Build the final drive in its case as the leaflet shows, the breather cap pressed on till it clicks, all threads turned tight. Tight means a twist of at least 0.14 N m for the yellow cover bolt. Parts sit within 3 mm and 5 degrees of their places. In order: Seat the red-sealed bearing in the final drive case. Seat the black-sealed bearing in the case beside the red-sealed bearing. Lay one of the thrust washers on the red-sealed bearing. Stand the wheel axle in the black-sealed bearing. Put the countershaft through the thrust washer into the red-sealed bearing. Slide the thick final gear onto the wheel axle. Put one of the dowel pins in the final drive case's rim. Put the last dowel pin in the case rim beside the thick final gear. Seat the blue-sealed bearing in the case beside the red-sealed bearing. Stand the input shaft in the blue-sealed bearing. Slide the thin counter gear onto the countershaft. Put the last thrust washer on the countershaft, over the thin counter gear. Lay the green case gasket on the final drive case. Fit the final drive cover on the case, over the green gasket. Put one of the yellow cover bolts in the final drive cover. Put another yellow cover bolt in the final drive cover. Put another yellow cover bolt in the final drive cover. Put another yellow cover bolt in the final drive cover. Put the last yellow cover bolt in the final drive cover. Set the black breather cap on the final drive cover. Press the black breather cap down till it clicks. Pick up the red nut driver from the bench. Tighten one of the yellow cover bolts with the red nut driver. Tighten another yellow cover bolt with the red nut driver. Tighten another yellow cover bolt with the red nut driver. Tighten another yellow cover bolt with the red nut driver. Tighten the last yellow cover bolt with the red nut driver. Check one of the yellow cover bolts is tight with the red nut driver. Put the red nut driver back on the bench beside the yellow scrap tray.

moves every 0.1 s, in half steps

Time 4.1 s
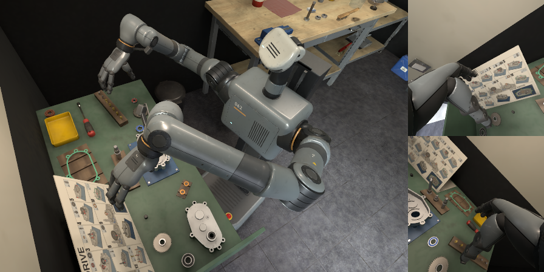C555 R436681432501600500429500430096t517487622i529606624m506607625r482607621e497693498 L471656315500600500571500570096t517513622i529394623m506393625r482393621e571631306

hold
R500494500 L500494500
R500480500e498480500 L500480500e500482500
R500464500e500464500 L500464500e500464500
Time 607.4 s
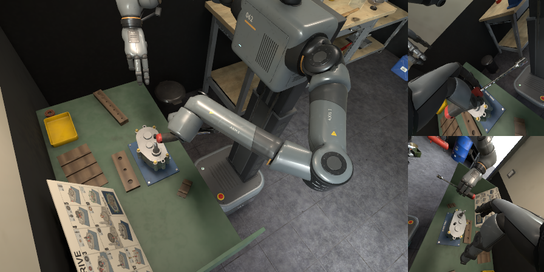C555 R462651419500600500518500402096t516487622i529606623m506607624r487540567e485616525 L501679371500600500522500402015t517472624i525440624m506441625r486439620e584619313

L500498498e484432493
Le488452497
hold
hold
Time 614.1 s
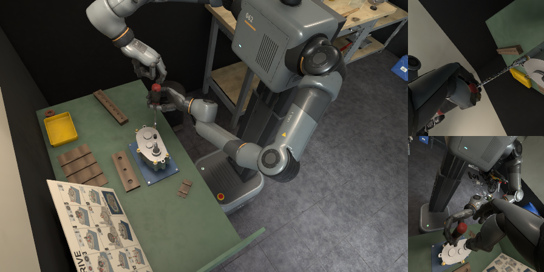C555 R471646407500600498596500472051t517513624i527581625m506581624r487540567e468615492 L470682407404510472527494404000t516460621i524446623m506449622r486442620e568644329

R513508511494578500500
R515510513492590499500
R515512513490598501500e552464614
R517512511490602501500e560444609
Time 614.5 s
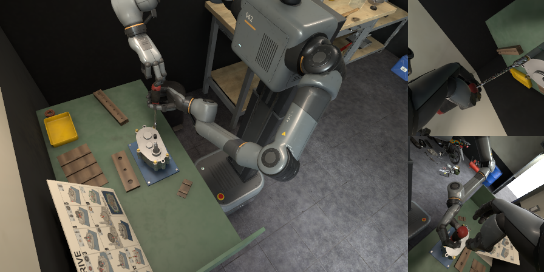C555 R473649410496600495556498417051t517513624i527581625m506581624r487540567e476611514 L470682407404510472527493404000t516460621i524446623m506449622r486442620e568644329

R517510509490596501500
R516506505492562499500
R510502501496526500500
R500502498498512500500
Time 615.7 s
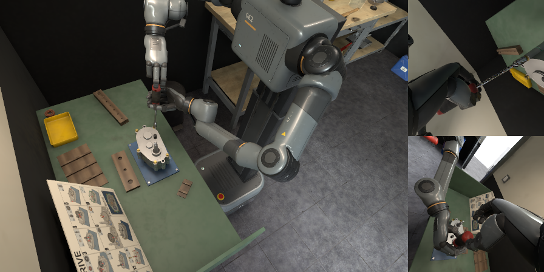C555 R477650410493599492509493401051t517513624i527581625m506581624r487540567e486625523 L470682407404510472527494404000t516460621i524446623m506449622r486442620e567643329

R490496503498510504500e546682423
R496496500498510504500e572694373
R498504506502514498500e600678337
R500518504504510496500e553574434 Lt503486495i499515494m500502500r500501500
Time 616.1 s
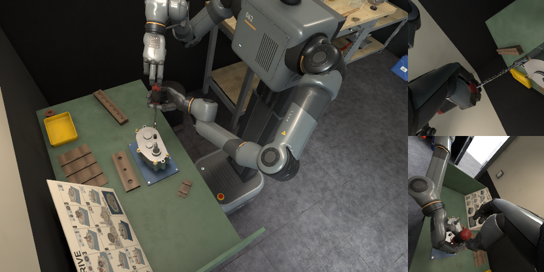C555 R477651411493599491500491400051t517513624i527581625m506581624r487540567e502665499 L470682407404510472527493404000t516459621i524446623m506449622r486442620e567643329

R502528498e513506511
R496534502
R496536504
R498534498
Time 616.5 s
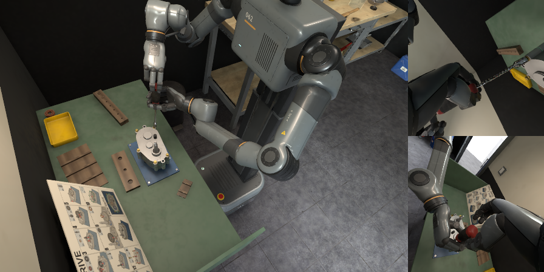C555 R476659411493599493500493400051t517513624i527581625m506581624r487540567e505666502 L470682408404510472527493404000t516460621i524446623m506450622r487443620e567643329

R498534494
R498530494
R498526498
R498514500
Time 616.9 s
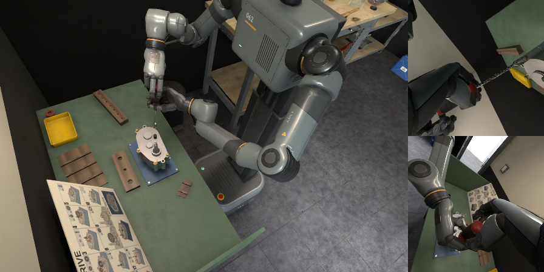C555 R476665410492599493500493400051t517513624i527581625m506581624r487540567e509667504 L470682407404510472527494404000t516460621i524446623m506450622r487443620e567643329

hold
R500500500
hold
hold
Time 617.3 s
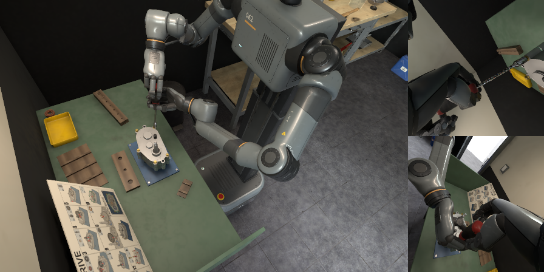C555 R476665410492599493500493400051t517513624i527581625m506581624r487540567e509667504 L470682407404510472527494404000t516460621i524446623m506450622r487443620e567643329

hold
Rt500506500i499494500m500495500
Rt500512500i499489500m500489500 Lt503486495i499516493r500501500
Rt500512500i499488500m500488500
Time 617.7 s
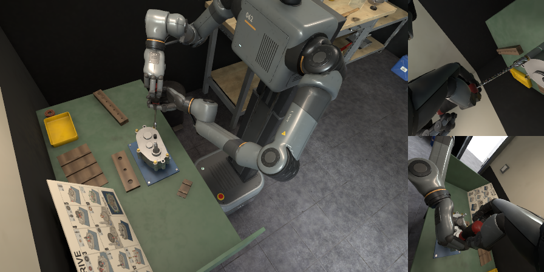C555 R476665410492599493500493400037t517520624i526573625m506574625r487540567e509667504 L470682407404510472527493404000t516460621i524446623m506450622r487444620e567643329

Rt500511500i499488500m500488500
Rt500510500m500489500
Rt500502499i500498499m500500499
Rt501507497i500497498m500499498r500500497
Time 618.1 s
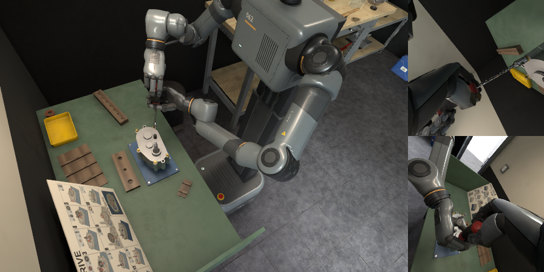C555 R476665410492599493500493400026t517526624i525568625m506567625r487540567e509667504 L470682407404510472527494404000t516460621i524446623m506450622r487444620e567643329

Rt502513496i500494498m500497497
Rt501513496m500495498r500500497
Rt501513497i499491498m500493498r500500497
Rt501513497r500500497
Rm500493498r500500497
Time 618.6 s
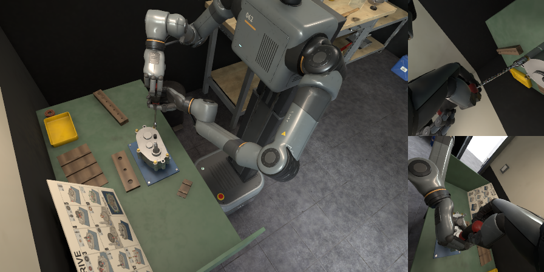C555 R476665410492599493500493400024t517527623i525568625m506567624r487540563e509667504 L470682407404510472527494404000t516460621i524446623m506450622r487444620e567643329

Rr500500497
Lt502493498i499509497m500501500
Rr500501497 Lt501500500i500501500m500501500
Lt500501500i500499500m500499500r500499500
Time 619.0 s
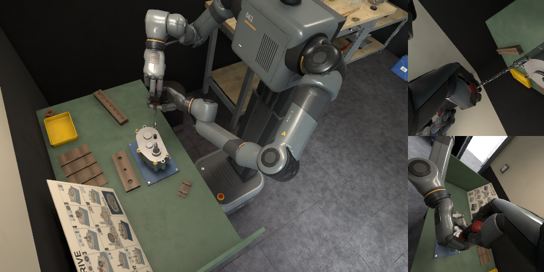C555 R475665410492599493500493400024t517527623i525567625m506567624r487541558e509667504 L470682407404510472527493404000t516462621i524444624m506451622r487444620e567643329

Lt500501500i500499500m500498500r500498500
Rr500501499 Lt500501500i500499499m500496500r500497500
Lt500502500i500498499m500496500r500496500
Lt500512501i501490500m500486501r499491501
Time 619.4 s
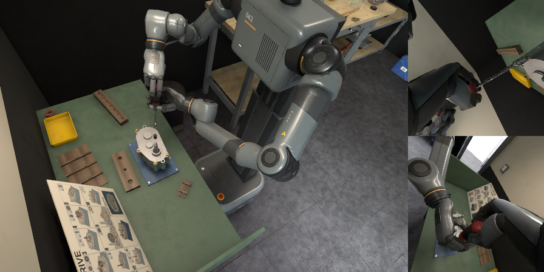C555 R475665410492599493500493400021t517529623i525566624m506566624r487542557e509667504 L470683407404510472527493404003t516464622i525442623m506446622r486440620e567643329

Lt500518502i502483501m500485501r499486501
Rt501512497i499493499m500493498r500501499 Lt501522502i502480502m500482502r498482501
Lt501516501i501485501m500483502r499485500
Lm500486501
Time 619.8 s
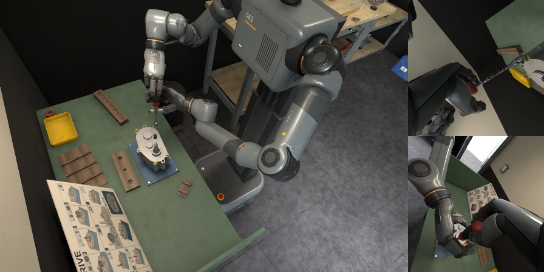C555 R476665410492599493500493400018t517530623i525564624m506565624r486543556e509667504 L470682407404510472527493404046t517486624i526421625m506425625r485421621e567643329

Lt500503500
Lt500501500
hold
hold
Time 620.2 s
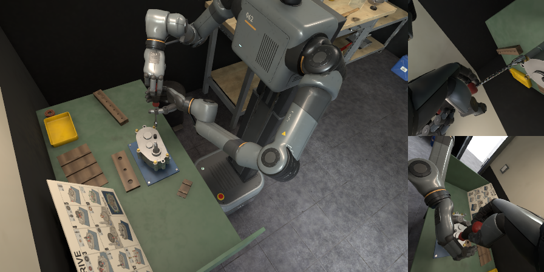C555 R476665410492599493500493400020t516528623i525564625m506566624r486543556e509667504 L470682407404510472527493404052t517487624i527420625m506419625r484419621e567643329

hold
hold
R496498498
R492496495502500496500
